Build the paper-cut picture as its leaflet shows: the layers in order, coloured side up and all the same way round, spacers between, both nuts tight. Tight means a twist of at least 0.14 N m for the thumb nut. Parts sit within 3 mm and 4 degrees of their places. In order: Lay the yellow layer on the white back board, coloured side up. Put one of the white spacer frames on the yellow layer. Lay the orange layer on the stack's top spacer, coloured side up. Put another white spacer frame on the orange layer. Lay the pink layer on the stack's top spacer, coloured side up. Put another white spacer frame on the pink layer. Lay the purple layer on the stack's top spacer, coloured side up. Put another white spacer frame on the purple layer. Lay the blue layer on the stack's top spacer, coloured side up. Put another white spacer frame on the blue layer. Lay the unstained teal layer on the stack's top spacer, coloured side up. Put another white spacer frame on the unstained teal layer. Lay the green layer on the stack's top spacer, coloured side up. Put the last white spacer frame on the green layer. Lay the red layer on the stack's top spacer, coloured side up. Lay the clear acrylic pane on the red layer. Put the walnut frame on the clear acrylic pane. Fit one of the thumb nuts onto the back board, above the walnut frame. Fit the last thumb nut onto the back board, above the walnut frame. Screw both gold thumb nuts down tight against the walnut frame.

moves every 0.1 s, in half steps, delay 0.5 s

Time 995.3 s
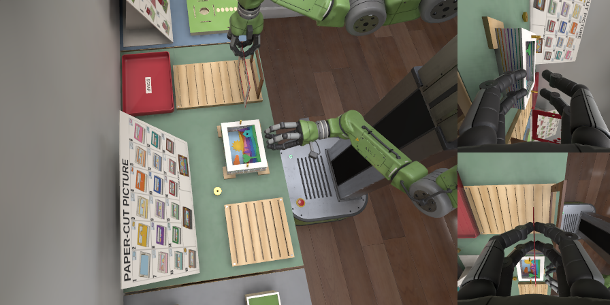C570 R523684401499600500599501513000t519495645i518506646m482506646r482495646e598640401 L546715341403520488481402497035t518526647i518475647m482475646r482524646e639669287

R513488440 L510470480498500513500t500518500i500482499m500482500r500518500
R510492467 L501468484499500515500t500518500i500482499m500482500r500518500
R505494487r500542467 L496472493499500515500t500515499i500482498m500482498r500518498
L493474505499500515500t500515496i500482495m500482495r500518495
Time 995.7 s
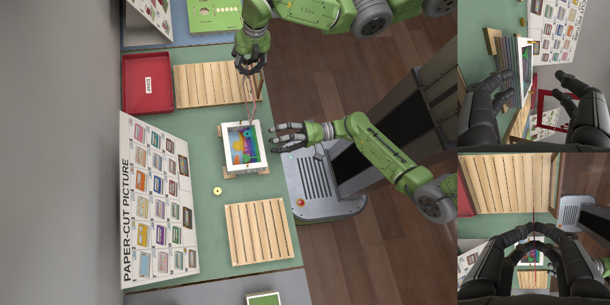C570 R526679380500600500599500513000t519495645i518506646m482506646r482495646e598639396 L549711338402518487482402498079t518548647i518453647m482453647r482547647e641668282

L487478519498500511500t500512495i500488495m500488495r500512495
L482480530
L480482533499498504500
L480482535t500501499
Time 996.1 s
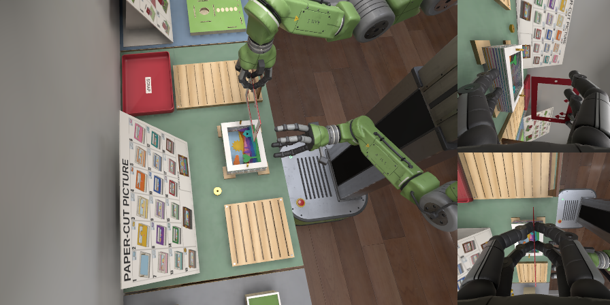C570 R527677371500600500599500513000t519495645i518506646m482506646r482495646e597638394 L550705334401510487490401499121t518569647i518432647m482432647r482568647e642667279

L480482535500500502500
L481482536500502502500
L481482538
L481482536498500502500
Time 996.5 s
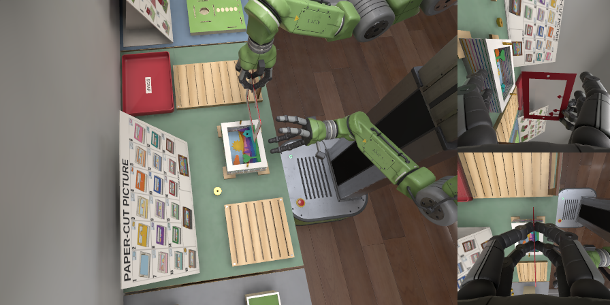C570 R527677371500600500599500513000t519495645i518506646m482506646r482495646e597638394 L546700339401504487496400500126t518583642i518418642m482418642r482582642e640668284

L482482534
L484484530500500502500
L488490523500500502500
L495492513
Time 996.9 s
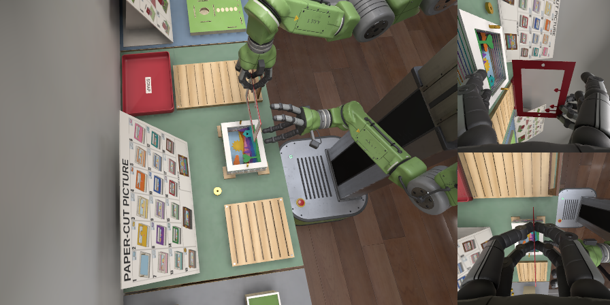C570 R527677371500600500599500513000t519495645i518506646m482506646r482495646e597638394 L541697347401502487498400500126t518583641i518417641m482417642r482583642e637670291

L499496506
hold
hold
Rm500458466r500541468
